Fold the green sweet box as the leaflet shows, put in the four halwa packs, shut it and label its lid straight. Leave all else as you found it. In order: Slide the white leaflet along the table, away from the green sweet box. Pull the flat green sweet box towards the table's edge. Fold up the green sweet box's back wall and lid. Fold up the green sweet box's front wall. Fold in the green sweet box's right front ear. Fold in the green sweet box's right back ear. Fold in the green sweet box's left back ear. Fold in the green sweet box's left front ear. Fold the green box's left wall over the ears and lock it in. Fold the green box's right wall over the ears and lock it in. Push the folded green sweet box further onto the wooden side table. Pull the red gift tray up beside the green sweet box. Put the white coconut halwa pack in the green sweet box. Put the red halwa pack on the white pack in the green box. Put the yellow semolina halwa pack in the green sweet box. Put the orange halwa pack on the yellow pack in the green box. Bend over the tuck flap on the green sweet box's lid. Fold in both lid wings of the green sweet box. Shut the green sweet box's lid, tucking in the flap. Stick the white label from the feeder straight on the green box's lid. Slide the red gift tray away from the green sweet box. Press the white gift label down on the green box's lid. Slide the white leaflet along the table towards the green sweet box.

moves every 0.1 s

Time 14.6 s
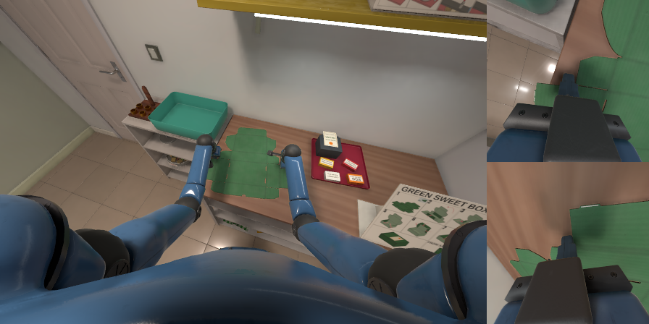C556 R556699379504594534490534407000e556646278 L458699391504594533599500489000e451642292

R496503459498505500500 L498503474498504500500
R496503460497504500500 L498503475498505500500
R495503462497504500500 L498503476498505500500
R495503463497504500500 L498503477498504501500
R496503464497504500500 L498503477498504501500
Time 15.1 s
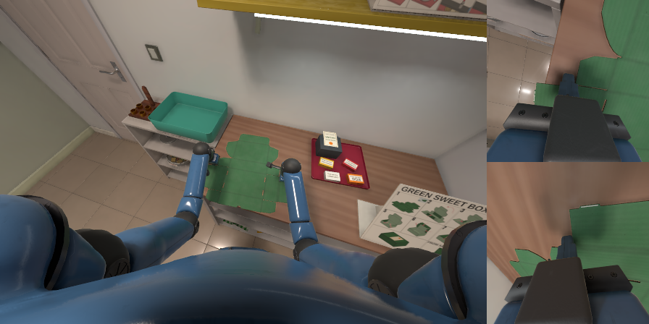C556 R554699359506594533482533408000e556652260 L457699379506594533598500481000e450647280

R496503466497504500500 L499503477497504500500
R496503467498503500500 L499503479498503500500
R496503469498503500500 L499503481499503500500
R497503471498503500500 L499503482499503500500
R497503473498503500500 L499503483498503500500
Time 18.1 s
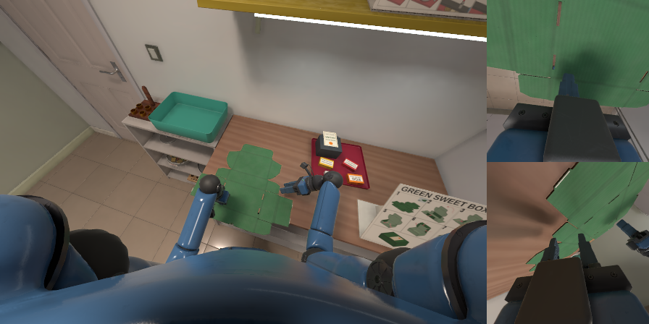C556 R551689338428567515444456430040e562652256 L476693318507600506595495471000e446653240

R500496502495507517500 L512500467495500500500
R501495503495507517500 L512501468495500500500
R501495503495507516500 L509506475496500500500
R501496503495507516500 L506512483497500500500
R501496503495506517500 L503513491
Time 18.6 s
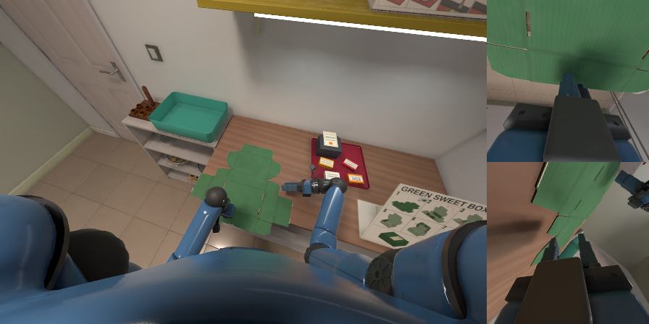C556 R551686339412543520454432443040e564652258 L481696303506600499596494471000e442652234

R501495504495506517500 L501512497
R502495504495507517500 L500510500
R502495503495507517500 L500510501
R502495503495507517500 L500511501
R502495503496507517500 L500511502
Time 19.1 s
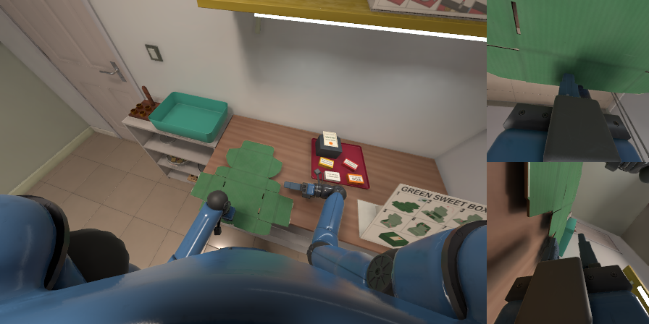C556 R552683341405515529473415455040e567651260 L482702303506600499595494471000e441652233

R503495504496507517500 L500510502
R503495504495506515500 L501510503
R502497502497504509500
hold
L500500500
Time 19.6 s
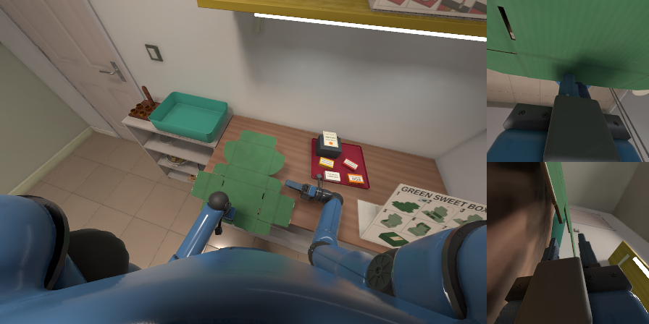C556 R553682343407497537488408463040e567651260 L482706303506600498595494471000e441652233

hold
R497500501500499500500
R484499505499494498500
R469498509499490495500
R463499511500488494500
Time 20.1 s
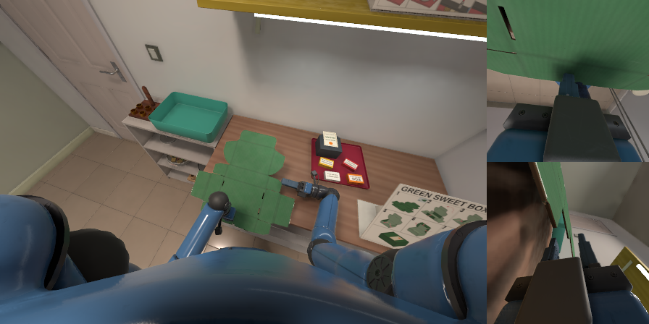C556 R546681345404500529488408462040e567651263 L482706304506600499596494471000e441652234

R463499511500488495500
R464498511499488495500
R466499509499489495500
R479499505500493496500
R494499502
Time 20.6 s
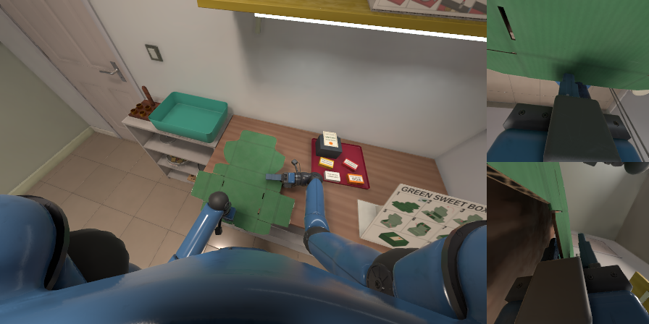C556 R528681349401509509488409460040e565649272 L482706303506600499595493471000e441652233

hold
hold
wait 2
R500500500500500500494
hold
hold
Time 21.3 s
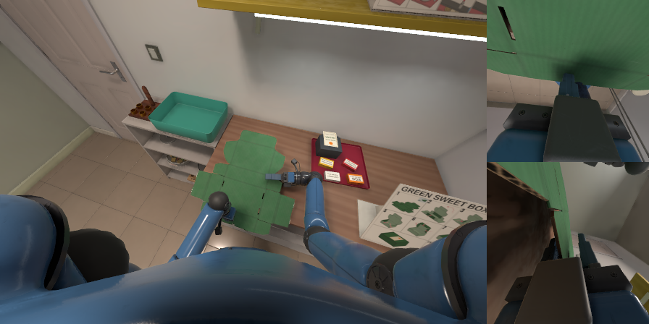C556 R528681350401509509488409460040e565649272 L482706303506600499595494471000e441652233

hold
hold
R500500500500500500494
hold
R500500500500500500494
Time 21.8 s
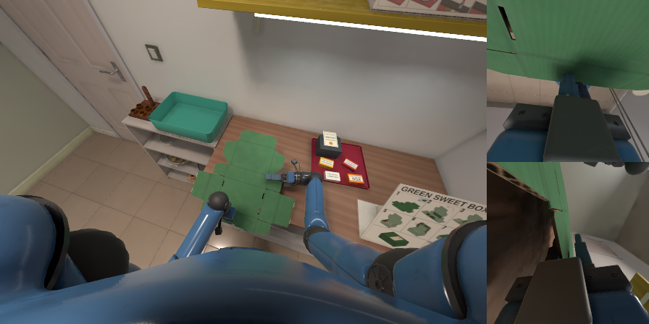C556 R528681350401509509488409460022e565649272 L482706303506600499595494471000e441652234

hold
R500500500500500500494
hold
R500500500500500500494
hold
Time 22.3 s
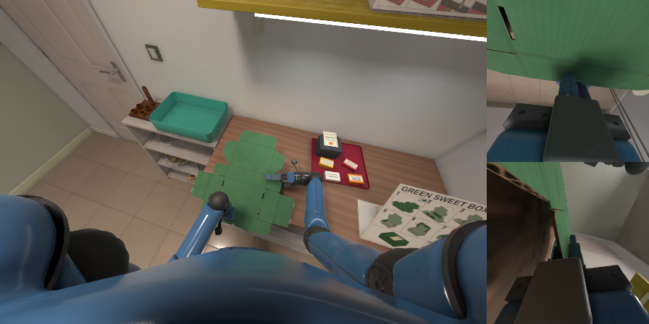C556 R528681350401509509488409460010e565649272 L482706303506600499595494471000e441652234

R500499500500500500497
hold
R500500500500500500497
hold
hold
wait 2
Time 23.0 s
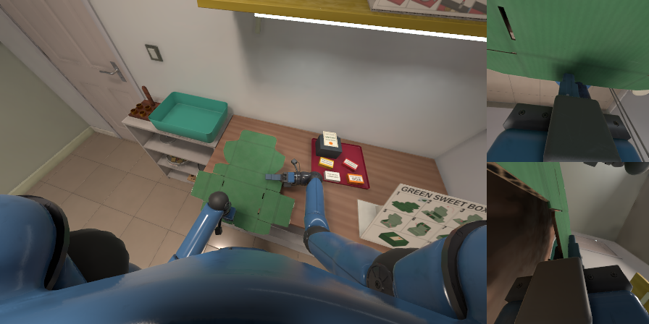C556 R528681350401509509488409460006e565649272 L482706303506600499595494471000e441652234

R500501500508500498500 L500482498499501500500
R500503500515500495500 L499466496
R500504499518500494500 L498471497
R499505498518500494500 L496485501501500500500
R499506497518500494500 L485492513502500499500
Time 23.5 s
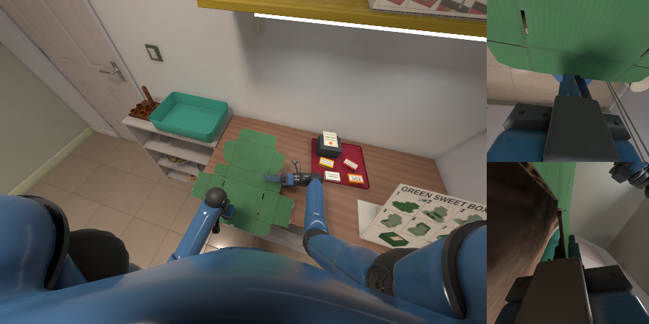C556 R528682349402514512481423439006e564649269 L481694303507600499595493470000e442652234

R498507496519500494500 L472495523504500498500
R498507496519500494500 L467495528505500498500
R498507494519500494500 L466495529505500498500
R498505493519500494500 L466495530505500498500
R497501492518500494500 L466494530505499499500
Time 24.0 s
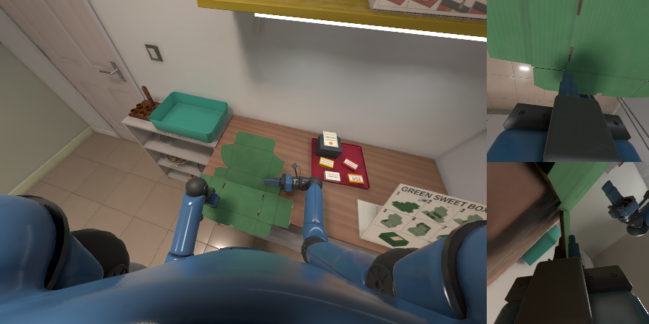C556 R528686346404520518474450418006e562651262 L464692317511599507595491470000e448652236

R497498491518500494500 L466494529505499499500
R497497491519500495500 L466495529505500499500
R497497491519500495500 L466495529506500498500
R497498491518500494500 L466495529506500498500
R496499491518500494500 L466495529505500499500
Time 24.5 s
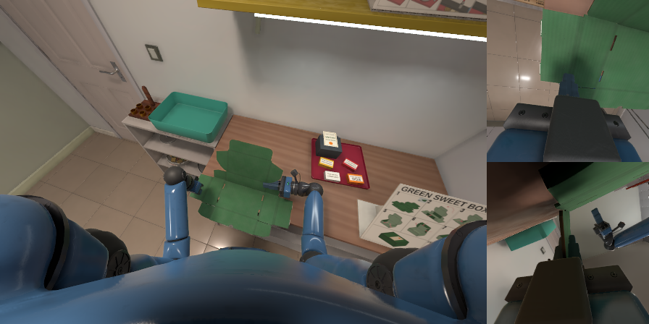C556 R526684342406523526470483406006e559653252 L444689333515598516595491469000e449653247

R496499491518500495500 L469495527504499499500
R497499491517500495500 L481496516503499499500
R498500491516500495500
R498501491516499495500
R498502491516499495500
